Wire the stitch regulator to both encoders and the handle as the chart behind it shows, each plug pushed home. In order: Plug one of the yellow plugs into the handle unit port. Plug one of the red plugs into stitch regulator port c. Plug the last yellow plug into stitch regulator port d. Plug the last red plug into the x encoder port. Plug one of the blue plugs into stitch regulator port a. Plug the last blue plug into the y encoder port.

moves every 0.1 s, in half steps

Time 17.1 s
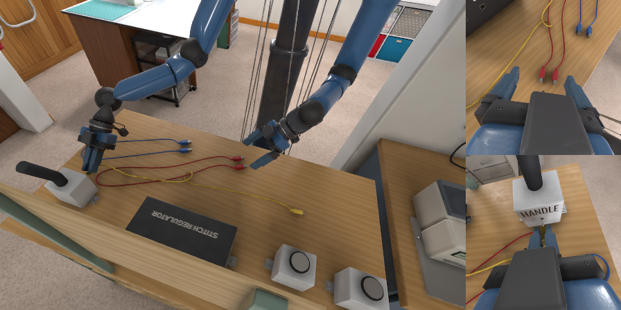C550 R396647349475566429406500533011e473590437 L522639365430570486481500598094e610603438

R492494490
R494498490
R496500489
R497498486
R492498484
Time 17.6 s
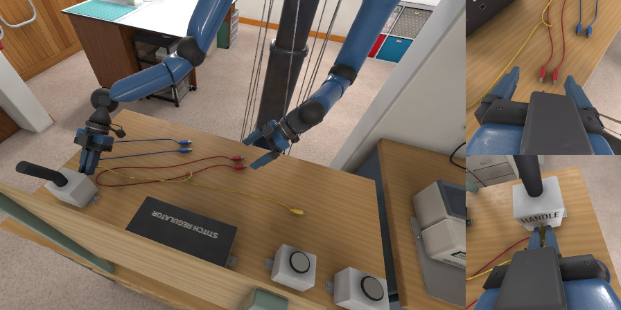C550 R395647347476567430405500533012e470588435 L522639366430569486481501598094e610603438

R492498484
R492498486
hold
hold
R493498494
R496498500
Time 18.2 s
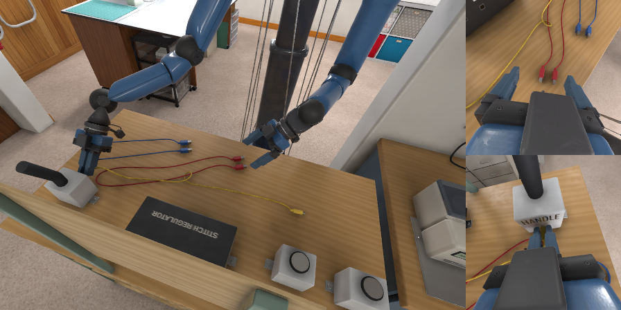C550 R394647346476567430405500533012e470587434 L522639366430569486481501598094e611603438

R498498505
R501498508
hold
hold
hold
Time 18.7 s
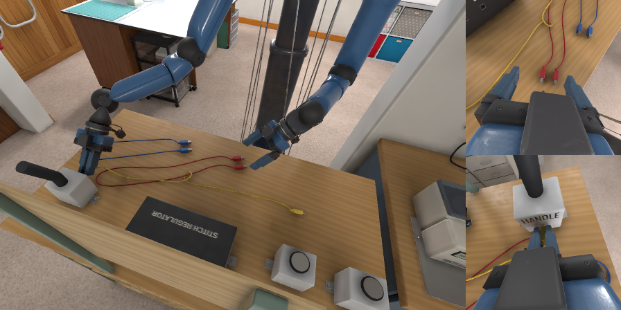C550 R395647347475566429405500533012e471589435 L522639365430570486480500598094e610603438

hold
hold
hold
R500498500504502499500
R502498499507502497500
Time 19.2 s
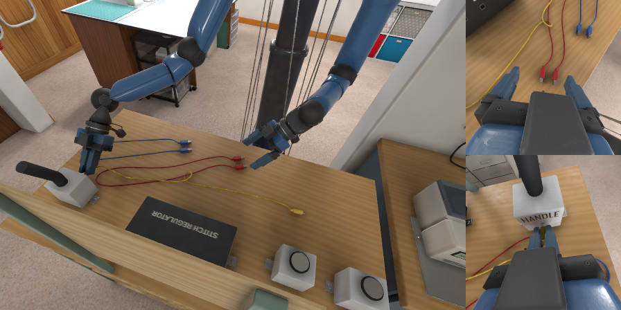C550 R395647347476567430406500533012e471589436 L522639365430570486481500598094e610603438

hold
R500498496
R499498492
R495498487
R494498483
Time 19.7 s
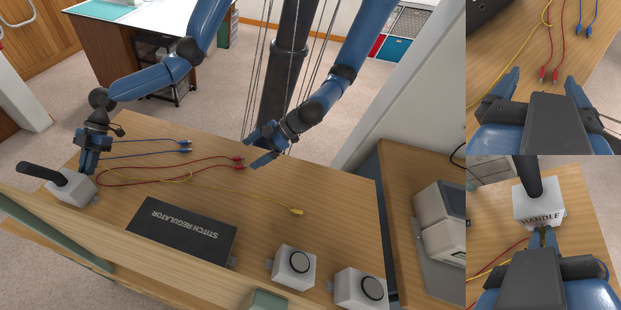C550 R395646347476570432406500533012e470587434 L522639366430570486481501598094e610603438

R493498481
hold
hold
hold
R497498493
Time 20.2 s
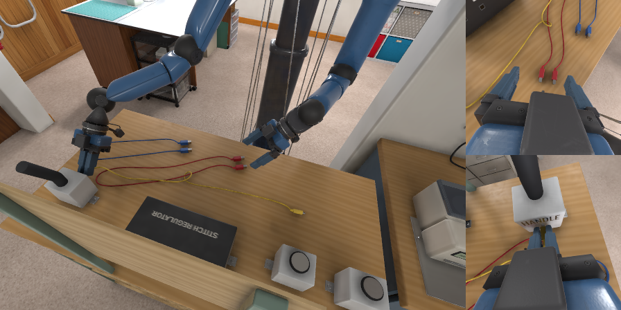C550 R395646346476570433406500533012e469586433 L522638366430569486481501598094e611603438

R499498498
R501498504
R505498507
R505498509
hold
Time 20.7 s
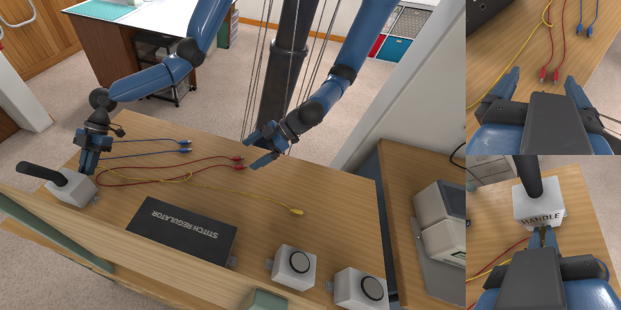C550 R395646347476569432406500534012e471588435 L522639365430570486480500598094e610603438

hold
hold
hold
hold
hold
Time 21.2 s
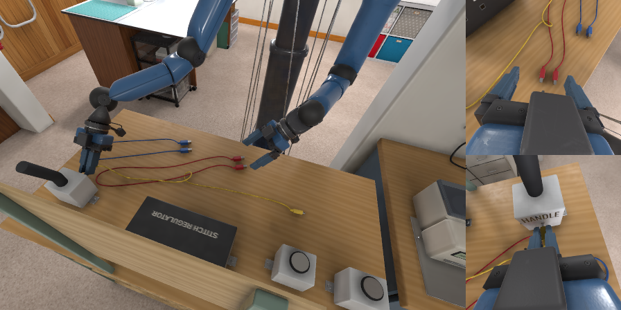C550 R395646347476569432406500533012e471588435 L522639365430570486481500598094e610603438

R500500500
hold
R494500502
R490502502
R491502499498498501500
R494500496
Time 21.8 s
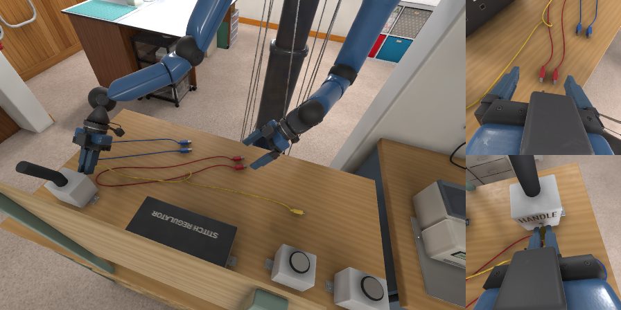C550 R394647348476569431405500533012e470588435 L522639366430570486481500598094e610603438

R496498491
R494498485
R492498479
R491498476
hold
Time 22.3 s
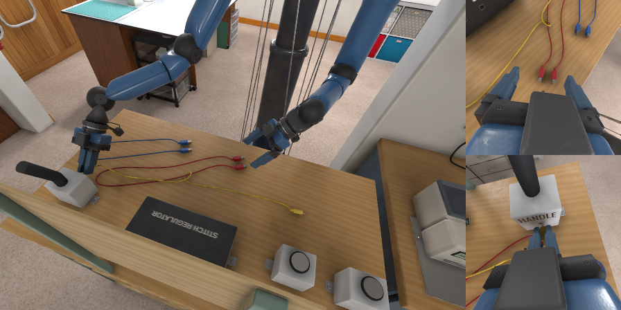C550 R394647348477570432405500532012e468586434 L522638366429569486481501598094e610603438

hold
hold
R494500485
R495500493
R500498500
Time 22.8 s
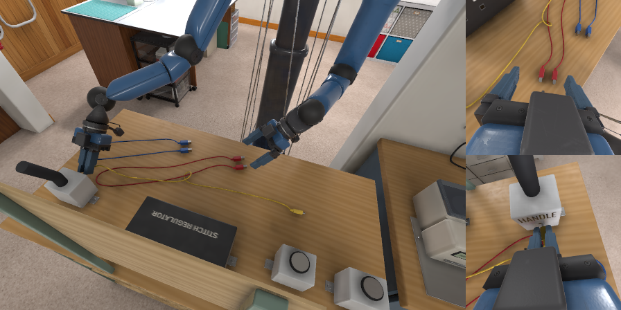C550 R394647348477569432405500532012e469587434 L522639366430570486480501598094e610603438

R502498506
R504498505
R504498505500500500500
hold
R501500502
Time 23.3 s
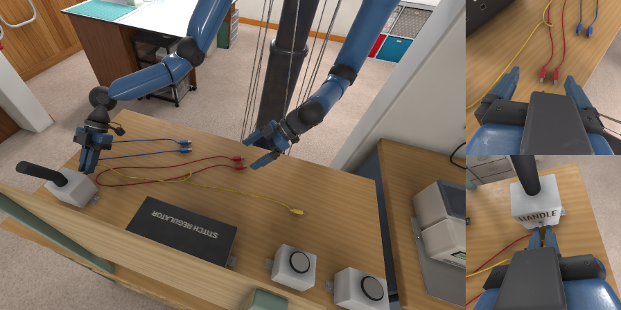C550 R394646349476569431405500533012e471588436 L522639365430570486480500598094e610603438

hold
hold
hold
hold
hold
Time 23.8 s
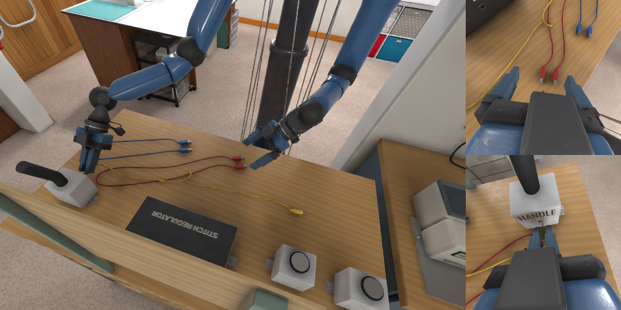C550 R394647349476569431405500533012e471588436 L522639365430570486481500598094e610603438

hold
R502496495498500501500
R502492489
R503494490
R500498494
